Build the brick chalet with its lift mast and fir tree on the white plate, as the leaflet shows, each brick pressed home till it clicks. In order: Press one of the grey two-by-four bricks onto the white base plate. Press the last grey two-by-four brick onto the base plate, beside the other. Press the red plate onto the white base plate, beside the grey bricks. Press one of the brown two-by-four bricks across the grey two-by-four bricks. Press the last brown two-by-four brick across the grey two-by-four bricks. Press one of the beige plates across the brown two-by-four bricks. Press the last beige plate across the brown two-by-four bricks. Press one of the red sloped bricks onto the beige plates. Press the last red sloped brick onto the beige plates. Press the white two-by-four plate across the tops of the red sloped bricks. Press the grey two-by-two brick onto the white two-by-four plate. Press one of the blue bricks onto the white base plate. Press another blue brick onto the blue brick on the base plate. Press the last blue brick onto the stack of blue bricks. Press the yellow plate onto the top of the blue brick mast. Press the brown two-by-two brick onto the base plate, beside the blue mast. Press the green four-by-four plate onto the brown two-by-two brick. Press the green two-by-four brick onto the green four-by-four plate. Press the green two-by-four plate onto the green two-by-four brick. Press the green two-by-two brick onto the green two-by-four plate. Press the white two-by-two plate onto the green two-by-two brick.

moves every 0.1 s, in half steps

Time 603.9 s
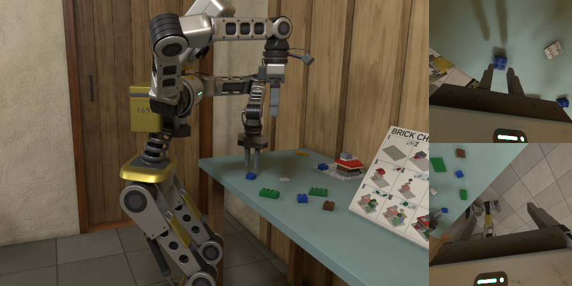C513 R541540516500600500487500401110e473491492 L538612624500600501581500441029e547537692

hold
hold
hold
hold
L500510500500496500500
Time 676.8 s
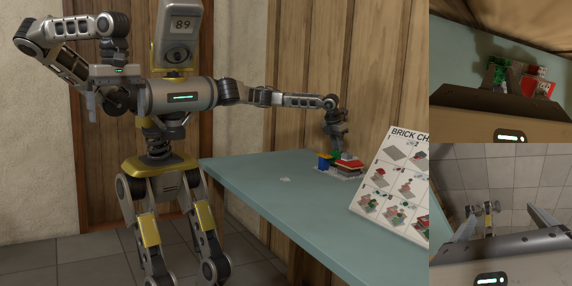C513 R442541486500600500416500445110e381492523 L635604664526596512543500410024e556551687

hold
hold
L499514503
L499502503499500503510
L500498500499500503507
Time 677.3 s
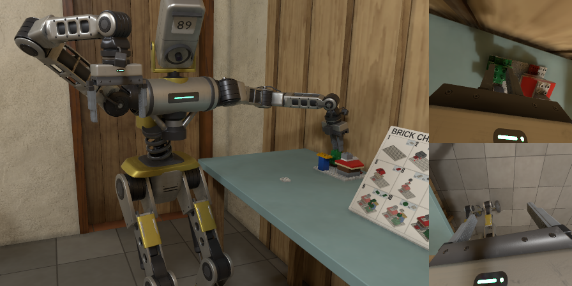C513 R443541486500600500416500445110e381492523 L635604664525596512543500410035e556551687

hold
L500500500
L498498501
L497482499
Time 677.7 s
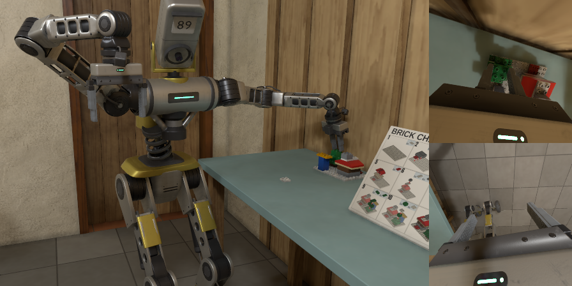C513 R443540486500600500416500445110e381492523 L635603664524596512543500410031e556551687

L491468493
L461476470498504505500e488508507
L430494449496506508497e475514513
L416504439495506510500e475512513
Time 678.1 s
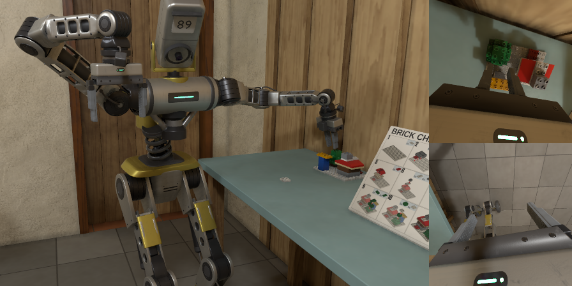C513 R443540486500600500416500445110e381492523 L624599656522597509540500409028e553552689

L411508439496506512500e477508513
L413514438495506510500e480508510
L414520440495506510500e482506509
L414526440496506512500e488504507
